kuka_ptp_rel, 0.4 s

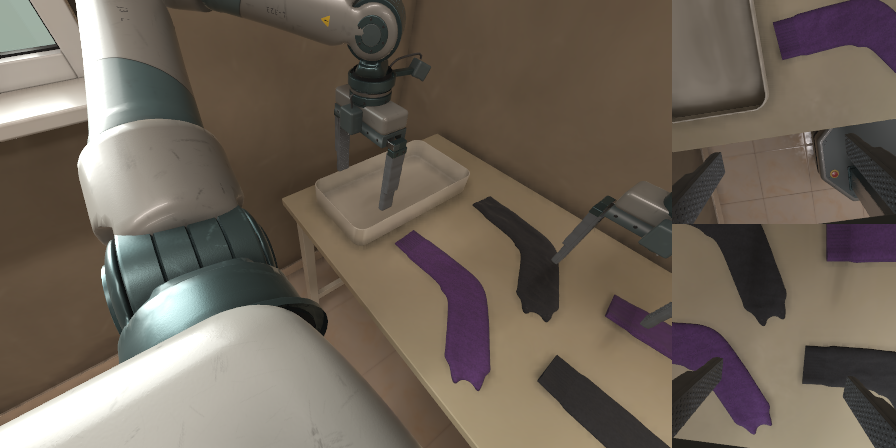R joints 89 10 -81 90 -91 99 -101, 596 41 1014, 0 0 -100, 0 -100 0, 128. L joints -10 112 16 134 -71 78 -133, 384 414 1065, 0 0 -100, 0 -100 0, 128. Torso joints 709. Base. Head 57 48. Camera 99 72 1433, 37 56 -74, 84 -55 0

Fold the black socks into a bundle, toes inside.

R: PTP_REL {A1 0.00, A2 -0.05, A3 -0.01, A4 -0.08, A5 -0.01, A6 0.00, A7 -0.03}
L: PTP_REL {A1 -0.01, A2 -0.03, A3 -0.03, A4 -0.05, A5 -0.02, A6 0.01, A7 -0.06}
SET_base({forward 1.4, left 13.3, turn_left 0.21})
